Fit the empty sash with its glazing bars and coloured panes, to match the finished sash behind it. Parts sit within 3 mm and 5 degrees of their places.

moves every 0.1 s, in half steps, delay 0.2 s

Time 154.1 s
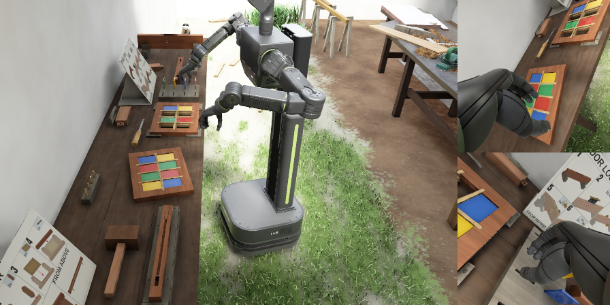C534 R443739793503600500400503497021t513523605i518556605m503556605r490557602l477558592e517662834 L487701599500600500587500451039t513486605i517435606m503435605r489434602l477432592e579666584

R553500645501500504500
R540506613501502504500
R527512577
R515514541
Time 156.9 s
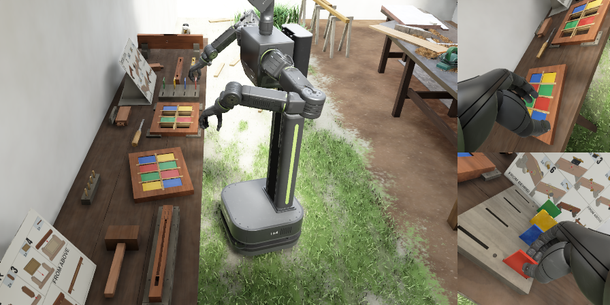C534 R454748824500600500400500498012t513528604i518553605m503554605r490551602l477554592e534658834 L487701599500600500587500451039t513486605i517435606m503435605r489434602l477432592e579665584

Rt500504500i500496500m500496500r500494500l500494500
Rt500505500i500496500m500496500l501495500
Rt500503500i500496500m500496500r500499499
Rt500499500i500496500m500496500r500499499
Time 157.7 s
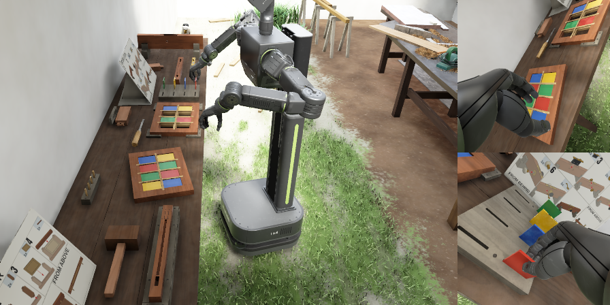C534 R454748824500600500400500498003t513530605i518545606m503545605r489544602l477544592e534658834 L487701599500600500587500451039t513486605i517435606m503435605r489434602l477432592e579665584

Rt501512496m500499499
Ri499495498m500497498r501497499l500499500
Rt501509497r501497499
hold
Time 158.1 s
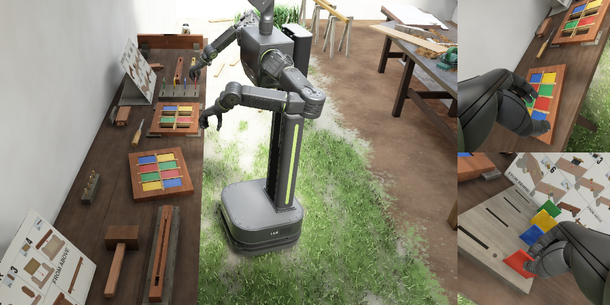C534 R454748824500600500400500498000t513533604i517546605m503546605r489545602l477543592e534658834 L487701599500600500587500451039t513486605i517435606m503435605r489434602l477432592e579665584

hold
R502478499
R502456499
R497438490501500497500e516468497
R492432475502500493500
R475448436502502487500
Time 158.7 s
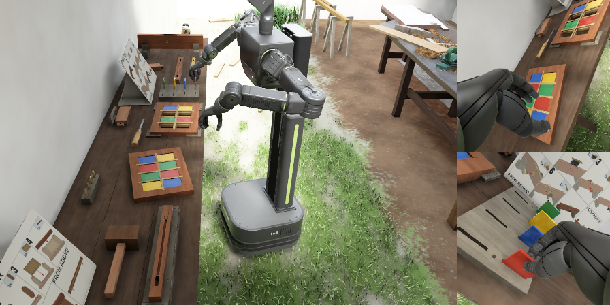C534 R454746824500600500400500497000t513533605i517545605m503545605r490545602l477542592e535657834 L487701599500600500587500451039t513486605i517435606m503435605r489434602l477432592e579665584

R458468396502502480500
R443488363503502476500
R436496346504502473500
R435498338506502473500
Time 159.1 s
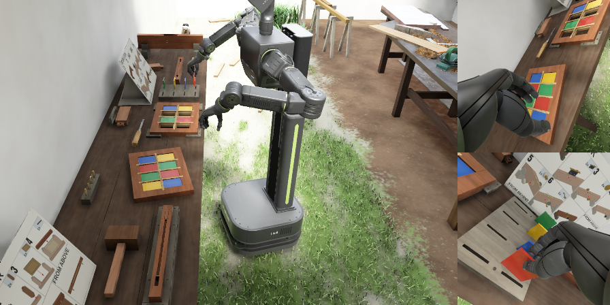C534 R451738816506600501400506498000t513533604i517546605m503545604r490543602l477542592e533654834 L487701599500600500587500451039t513486605i517435606m503435605r489434602l477432592e579665584

R435498336506504473500
R436498334506502473500
R436498334503502472500
R436498334503502472500
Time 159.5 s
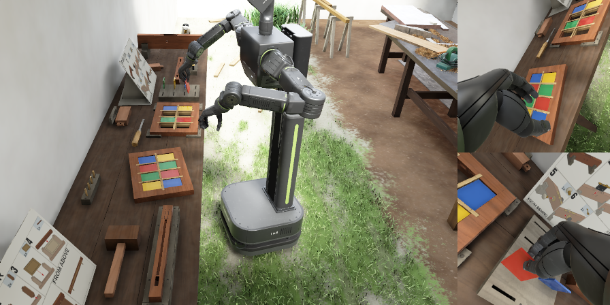C534 R441737792521598503402521500000t513533604i517546605m503545604r490543602l477542592e510659833 L487701599500600500587500451039t513486605i517435606m503435605r489434602l477432592e579665584

R436498334503502472500t499509497i500494498m501498500e328516389
R438500333504502473500e339512371
R439500335506502473500e354500358
R445504349505502475500e372486350
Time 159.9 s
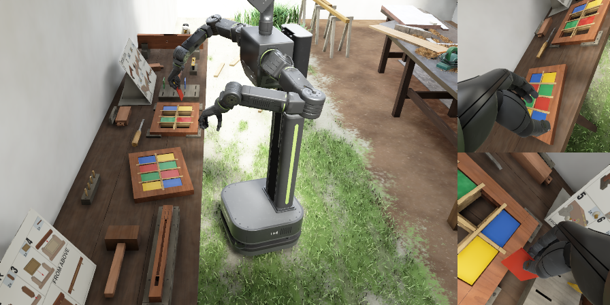C534 R431737766536593505407536502000t513533604i517546605m503545605r490543602l477542592e482664821 L487701599500600500587500451039t513486605i517435606m503435605r489434602l477432592e579665584

R452510370503502478500e401486362
R468524414501502485500e435496395
R483534453e465506436
R494532483e483512466
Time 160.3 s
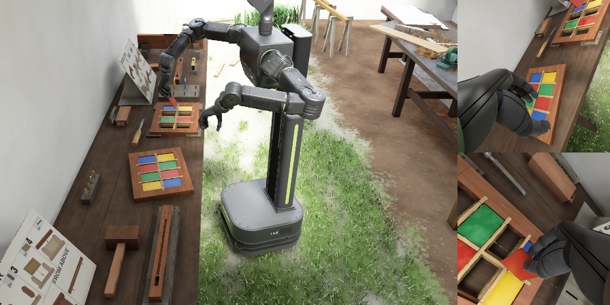C534 R423738742550587507413549504000t513533604i517546605m504545605r490543602l477542592e461663799 L487701598500600500587500451039t513486605i517435606m503435605r489434602l477432592e579666584

R499520498500500500500e493510485
hold
R501502502
hold
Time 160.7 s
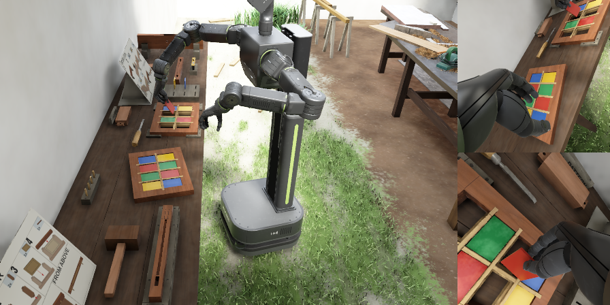C534 R420743736553584507415553505000t513533604i517546605m504545605r490543602l477542592e456664791 L487701599500600500587500451039t513486605i517435606m503435605r489434602l477432592e579666584

hold
R503504501497500499500
R504510501496500495500
R504514501t500509497m500498498r499500500
R504516501
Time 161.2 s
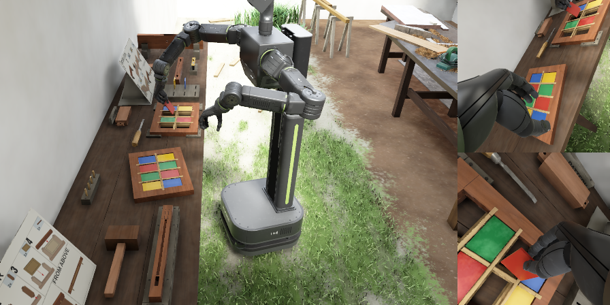C534 R420743736553584507415553505000t513533604i517546605m504545605r490543602l477542592e456664791 L487701598500600500587500451039t513486605i517435606m503435605r489434602l477432592e579666584

R506512498
R505506496498498501500
R506504498492492501500
R506504504483486499500
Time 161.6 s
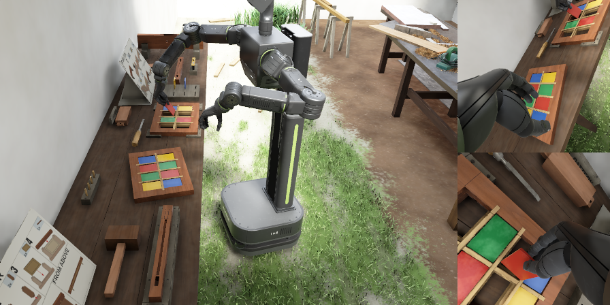C534 R421746736555583506416555504000t513533604i517546605m504545605r489544602l477542592e456666790 L487701599500600500587500451039t513486605i517435606m503435605r489434602l477432592e579666584

R506504511477482499500
R508504512476480497500
R510502511481486500500
R511502507489492499500
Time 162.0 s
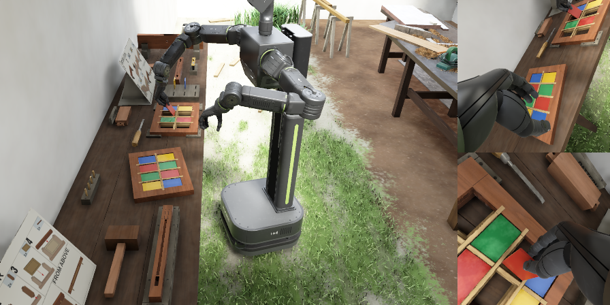C534 R421747736555584504417555496000t513533604i517546605m504545604r489544602l477542592e457666793 L487701598500600500587500451039t513486605i517435606m503435605r489434602l477432592e579666584

R508504504
R505504503t500506498i500495498m500499500r501499500
Rt500502500i500498500r500499500
R503502501t500499500i500501500m500501500r500501500l500501500
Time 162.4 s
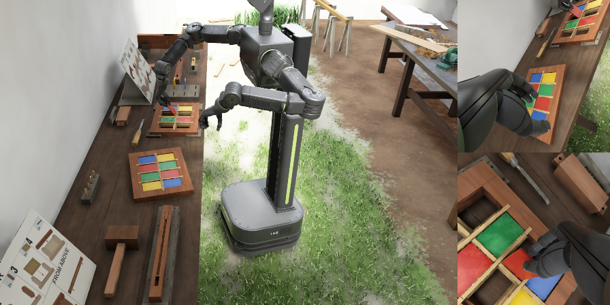C534 R423747737555583501417555486000t513533604i517546605m504545604r489544602l477542592e459667796 L487701599500600500587500451039t513486605i517435606m503435605r489434602l477432592e579666584

Rt500499500i500502500m500501500l500502500
Rt500498500i500502500m500503500r500503500l500503500
Rt500498500i500503500m500503500r500503500l500503500
Rt500496500i500504500m500504500r500505500l500504500
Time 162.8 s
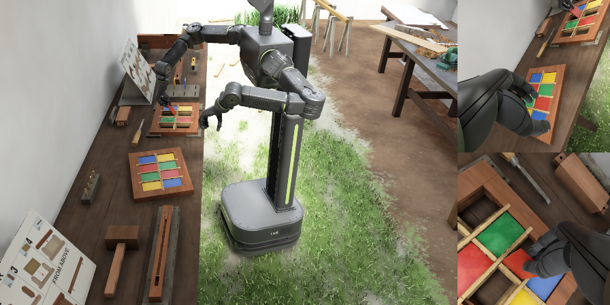C534 R423748737555583500417555486003t513531605i518547606m504546605r489544602l477543592e460668796 L487701599500600500587500451039t513486605i517435606m503435605r489434602l477432592e579666584

hold
hold
hold
R501500502501502502500t500498500i500502500m500501500r500502500l500503500
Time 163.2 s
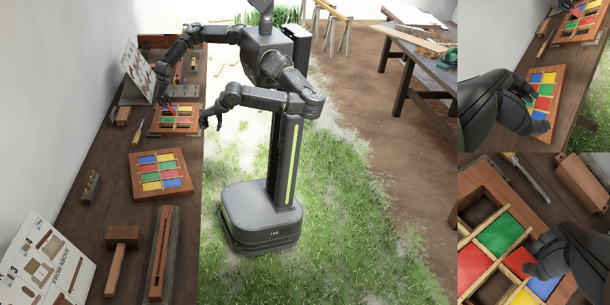C534 R423748737555583501417555486010t513528605i518551606m504550605r489549602l477547592e459668796 L487701599500600500587500451039t513486605i517435606m503435605r489434602l477432592e579666584

R494504502507510510500t500497500i500503500m500503500r500505500l500505500
R488512502513520521500t500498500i500501500m500502500r500504500l500507500
R488520502513520534500t500496500i500504500m500505501r500506500l500506500
R490526501507514540500t500499500i500501500m500502501r501502500l500505500
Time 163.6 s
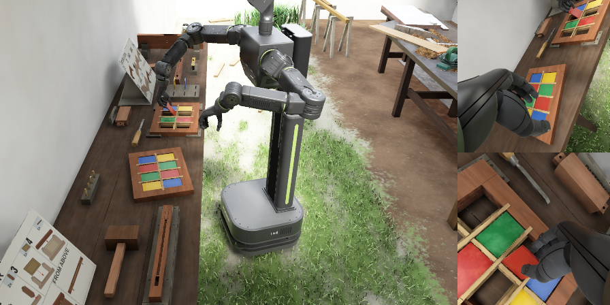C534 R422748737554584501417554488014t513526605i518553606m504552605r489552602l477550592e459668796 L487701599500600500587500451039t513486605i517435606m503435605r489434602l477432592e579666584

R494530502501506544500t500495500i500505500m500506500r501505500l500507500
R498530501500502544500t500499500i500501500m500501500r501501500l500503500e507510510
R498528501499500542500t500494500i500506500m500506500r500505500l500507500e510518511
R500524500498498539500t500499500i500501500m500501500r500501500l500501500e509518510
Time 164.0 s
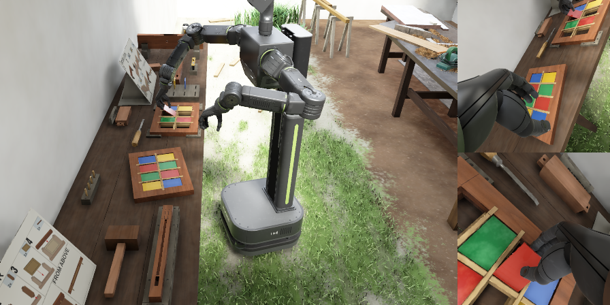C534 R420752737538593501407538498020t513523605i518556606m504556606r489557602l477557592e460669796 L487701598500600500587500451039t513486605i517435606m503435605r489434602l477432592e579666584

R497518499497498530500t500494500i500506500m500506500r500506500l500506499e509520508
R496510499497500524500t500499500i500500499m500501500r500501500l500501499e506514504
R496506501499500515500t500494500i500506500m500506500r500506500l500506500
R494502502t500495500l500505500
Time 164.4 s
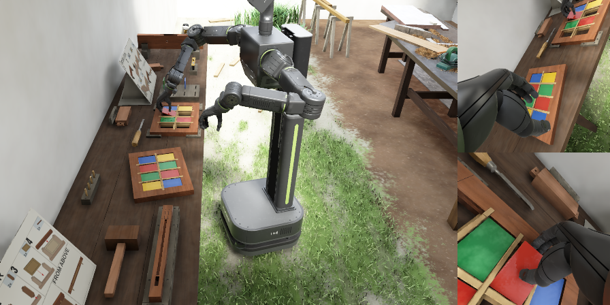C534 R419756737517598501402517498028t513519605i518560606m504560606r490561602l477562592e461671798 L487701599500600500587500451039t513486605i517435606m503435605r489434602l477432592e579666584

R494500502
R496500501501500502500
hold
hold
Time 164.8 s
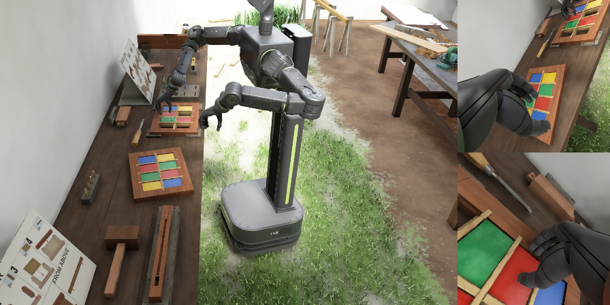C534 R417757737511599500401511497039t512514605i518565606m503566606r490566602l477568592e462672798 L487701599500600500587500451039t513486605i517435606m503435605r489434602l477432592e579666584

hold
R503474501t500505500i500496500m500497500r500497500l500497500
R503446503t500507500i500494500m500494500r500495500l500495500
R506406517499500503500t500507500r500495500l500495500
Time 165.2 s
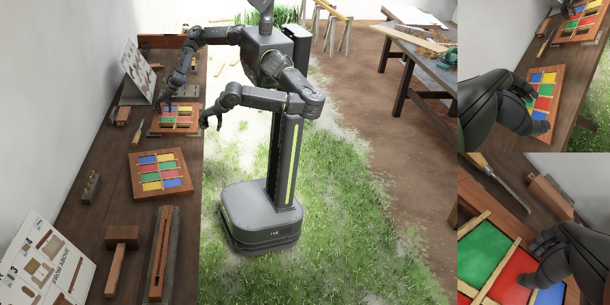C534 R417757737511599500401511498040t512513605i518566606m503566606r490566602l477568592e462672798 L487701599500600500587500451039t513486605i517435606m503435605r489434602l477432592e579666584

R510386537t500506500i500494500m500494500r500495500l500495500e534442559
R521402579499500504500t500502499i500498499m500499499r500494500l500494500
R531438622501500504500t501507498i500495499m500498499
R539472653501500504500t500501500i500498500m500499500
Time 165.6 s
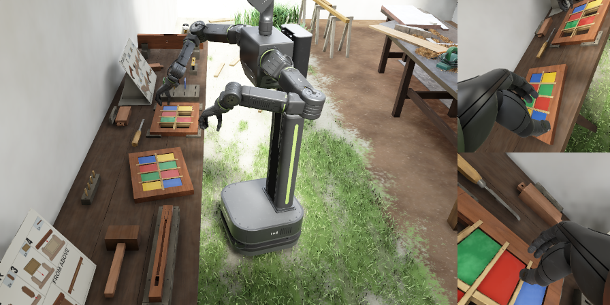C534 R418744740509600500400509497026t513521605i518559606m504559606r490560602l477562592e464667803 L487701598500600500587500451039t513486605i517435606m503435605r489434602l477432592e579666584

R542490669499500504500t500505499i500496500m500498500
R545498673499500504500t500506499i500496499m500497500
R545500673500500506500t500499500i500501500m500498500
R545500673
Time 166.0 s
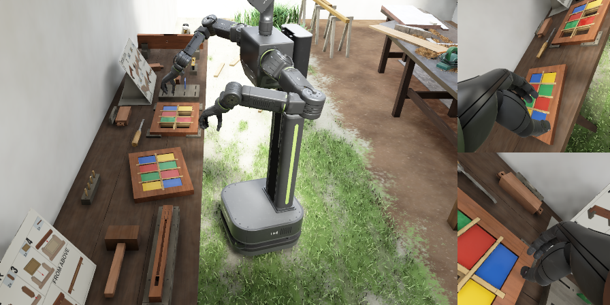C534 R423738763507600500400507497019t513525604i518555605m504558605r490556602l477558592e480663819 L487701599500600500587500451039t513486605i517435606m503435605r489434602l477432592e579666584

R545500673502500506500i500503501
R545498673e636490536
R544498671500500506500e624490525
R541498667e609486518
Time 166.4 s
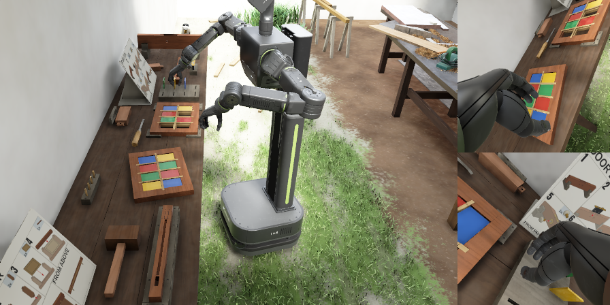C534 R430739789504600500400504497020t513523604i518556605m504556605r490556602l477558592e503662831 L487701599500600500587500451039t513486605i517435606m503435605r489434602l477432592e579666584

R540500657500500506500
R532508626
R522514588
R513514546
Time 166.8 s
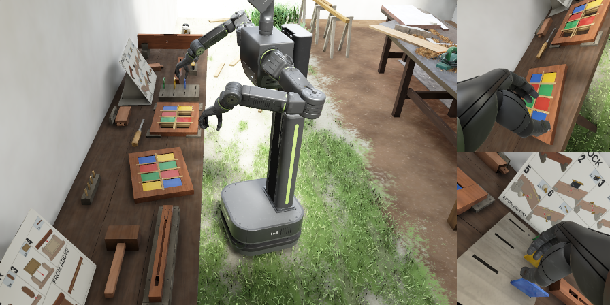C534 R436739815501600499400501497021t513523604i518556606m504556605r490556602l477558592e520659834 L487701599500600500587500451039t513486605i517435606m503435605r489434602l477432592e579666584

hold
hold
R503500501
hold
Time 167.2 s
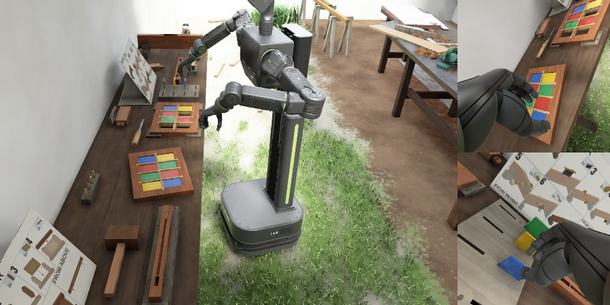C534 R438741823500600500400500497021t513523604i518556606m504556605r490556602l477558592e524658835 L487701599500600500587500451039t513486605i517435606m503435605r489434602l477432592e579666584

hold
R501514502t500504500i500495500m500496500r500496500l500496500
R501530502i500497500m500499500
R501542502t500501500m500498500r500498500l500498500
R501542502t499500500i500498499r500499500l500498500
R500530500t500504499i500496499m500498500r500499500l500499500
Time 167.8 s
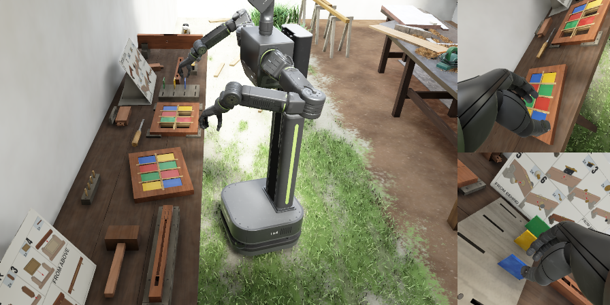C534 R438743823500600500400500497016t513525604i518553606m504554605r490554602l477556592e523658834 L487701599500600500587500451039t513486605i517435606m503435605r489434602l477432592e579666584

Rt500499500i500499500m499500500
Rt501504499i500498499m500499499
Rt500499501i500500501m500498500r500498500l500498500
Rt500502501i500496501m500496501r500495500l500495500
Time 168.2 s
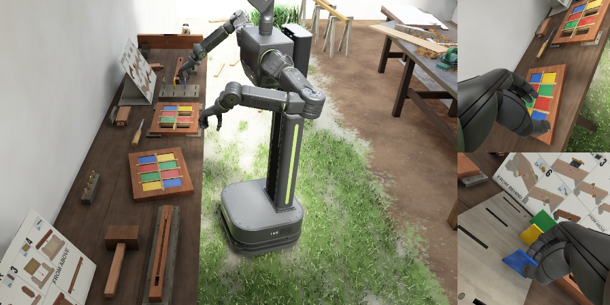C534 R438748823500600500400500497012t513527604i518551605m503553605r490552602l477554592e520659834 L487701599500600500587500451039t513486605i517435606m503435605r489434602l477432592e579666584

Rt500502501i500497501m500496501r500495500
Rt500504500i500494500m500495500r500495500l500495500
Rt500505500i500493499m500494499r500495500l500495500
Rt500505500m500494500r500495500l500495500
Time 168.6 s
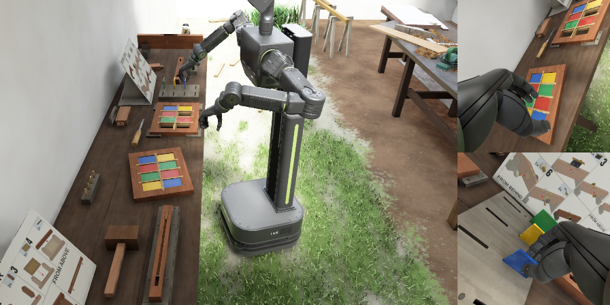C534 R438748823500600500400500497009t513528605i518548606m503550606r490548602l477550592e519659834 L487701599500600500587500451039t513486605i517435606m503435605r489434602l477432592e579666584

Rt500502500i500497499m500497500r500496500l500496500
Rt500505498i499497499m500500499r500495500l500495500
R503500501t501511496i499495498r500498499
Rm500500499r500498499
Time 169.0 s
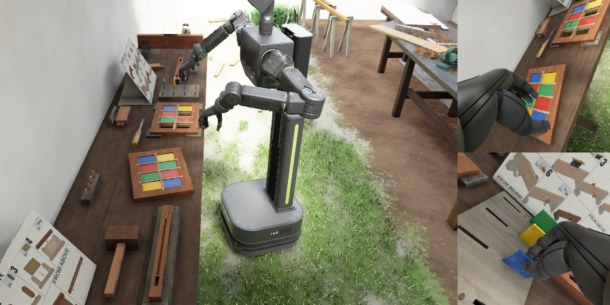C534 R438748823500600500400500497002t513530605i518544606m503544606r489544603l477545592e519659834 L487701599500600500587500451039t513486605i517435606m503435605r489434602l477432592e579666584

Rt501511496i500494498m500498499r501497498l501498500
hold
Rt501510497
R502496499r500497499
R502478499
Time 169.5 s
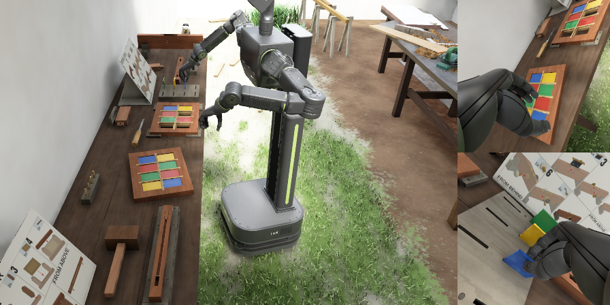C534 R438748823500600500400500497000t513531604i518544606m503544604r490543603l477540592e519659834 L487701599500600500587500451039t513486605i517435606m503435605r489434602l477432592e579666584

R502458499
R501438491499502498500
R503432476501502496500
R504446434501502489500e511500503
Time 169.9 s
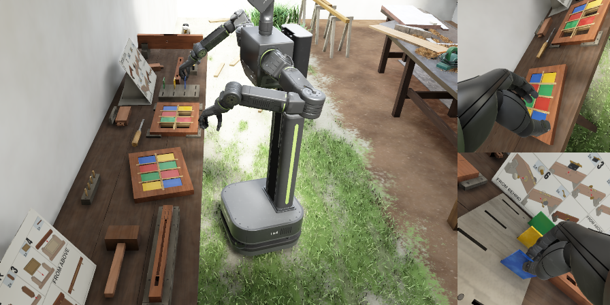C534 R438745823500600500400500497000t513531605i518544606m503544604r489543603l477540592e521659834 L487701599500600500587500451039t513486605i517435606m503435605r489434602l477432592e579666584

R505468391503502484500e481510500
R504486354504502480500e452518494
R504494335504502480500
R504498329504502480500
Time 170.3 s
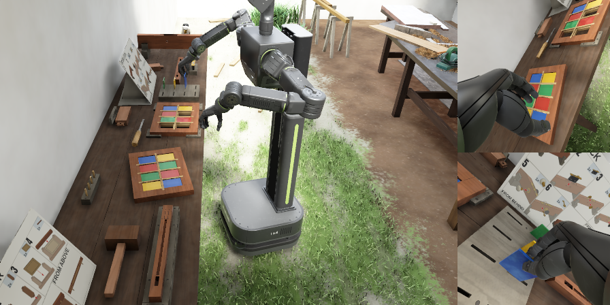C534 R438737813506600501400506498000t513531605i518544606m503544604r489542603l477540592e523658834 L487701599500600500587500451039t513486605i517435606m503435605r489434602l477432592e579665584

R505498326503502478500
R507500326503502478500
R507500326503502478500
R509500325503502478500
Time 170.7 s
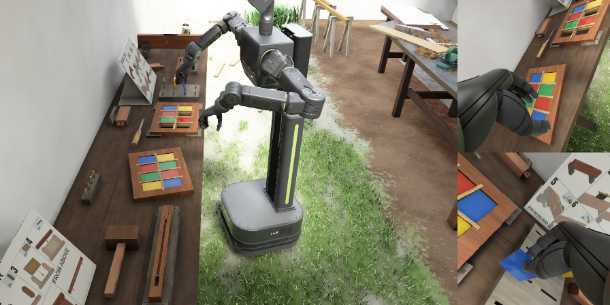C534 R439737786518598503402518500000t513531605i518544606m503544604r489542603l477540592e509660833 L487701599500600500587500451039t513486605i517435606m503435605r489434602l477432592e579665584

R509498325503502478500e343512410
R509498325503502478500
R507498326503502478500e353502375
R509500325503502478500e358480352
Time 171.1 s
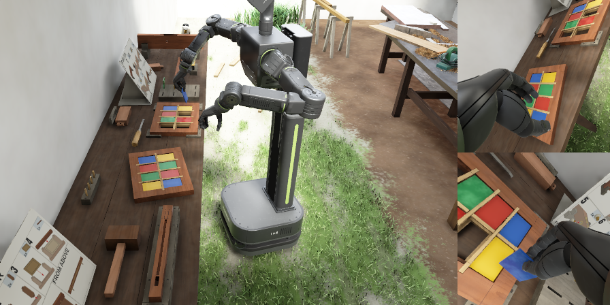C534 R440737759530595505405530502000t513531605i518544606m503544604r489542603l477540592e485663823 L487701599500600500587500451039t513486605i517435606m503435605r489434602l477432592e579666584

R509500325503502478500e371460333 Le500502500
R507498326503502478500t499510497m500500501r501497499e389446317 Le500502500
R506498330503502478500e413458320
R507502344502502480500e439480335
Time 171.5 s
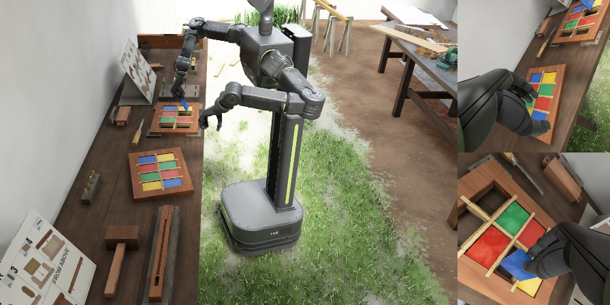C534 R441738732541591506409541503000t513531605i518544606m503544604r489542603l477540592e463662802 L487701599500600500587500451039t513486605i517435606m503435605r489434602l477432592e579666584

R507510365501500483500m500498499e460494355
R507526410500500487500e477504396
R503536451e488506430
R501534485e494512468
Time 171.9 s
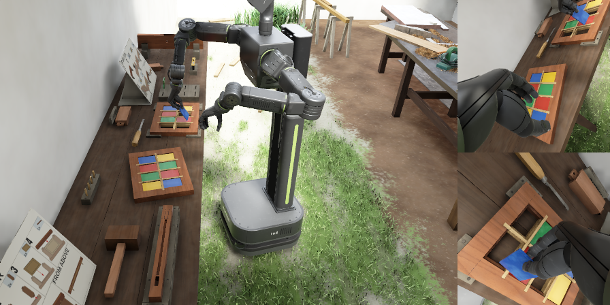C534 R442738708551586508414551505000t513531605i518544606m503544605r490542603l477540592e451657775 L487701598500600500587500451039t513486605i517435606m503435605r489434602l477432592e579666584

Re498510488
hold
hold
hold
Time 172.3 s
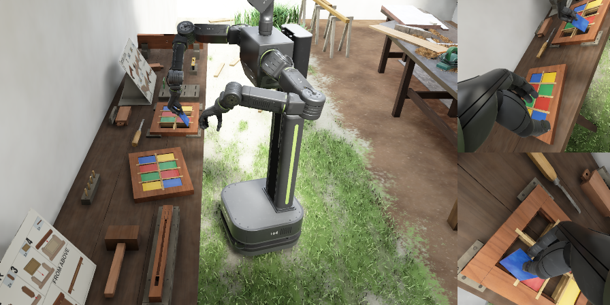C534 R443743704553584508415553505000t513531605i518544606m503544605r490542603l477540592e449658767 L487701598500600500587500451039t513486605i517435606m503435605r489434602l477432592e579666584

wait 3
R501498504m501500500
hold
R501498504
hold
hold
R501502504499502498500
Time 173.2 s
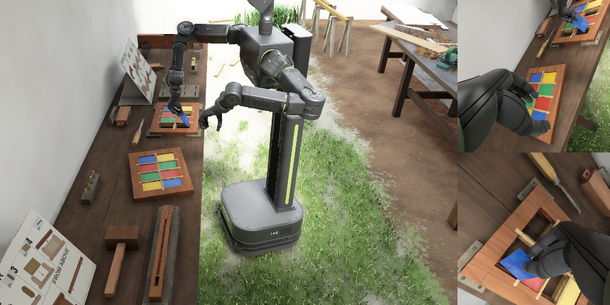C534 R442743704553584507415553505000t513531605i518544606m504544605r490542603l477540592e449658767 L487701598500600500587500451039t513486605i517435606m503435605r489434602l477432592e579666584

R500504506499504496500
R500508506
R502508506497502497500
R503512503
R505514503
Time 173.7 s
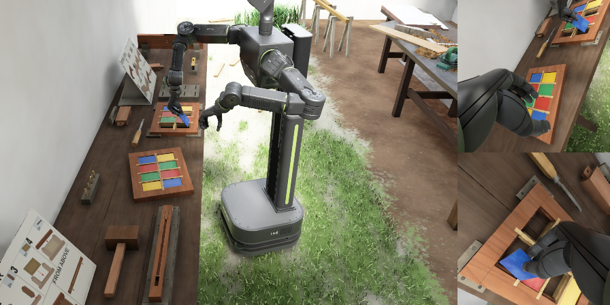C534 R442744704554584506416554506000t513531605i518544606m504544605r490542603l477540592e449659768 L487701598500600500587500451039t513486605i517435606m503435605r489434602l477432592e579666584

R504512499
R505506496
R504504499492492501500
R504502505483486499500
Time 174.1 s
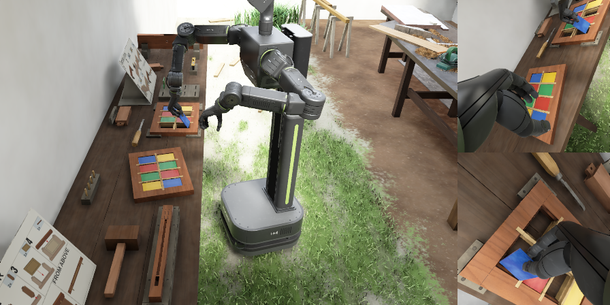C534 R443746704555583505417555506000t513531605i518544606m504544605r490542603l477540592e449660768 L487701598500600500587500451039t513486605i517435606m503435605r489434602l477432592e579666584

R506504511477480499500t500511496
R509504514477482499500
R510504511483486499500
R511502507
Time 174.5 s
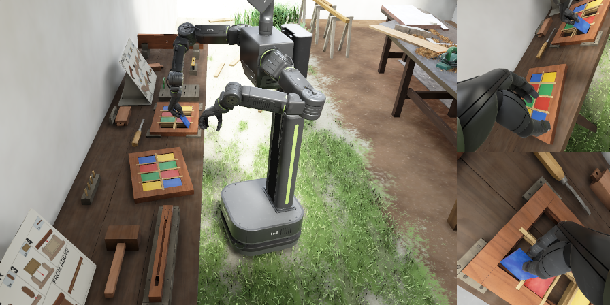C534 R443747704555583503417555495000t513531605i518544606m504544605r490542603l477540592e450661771 L487701598500600500587500451039t513486605i517435606m503435605r489434602l477432592e579666584

R508502504
R505504503t500508497i499494498
Rt500503499i500498499r500499500
Rt500499500i500501500m500501500r500501500
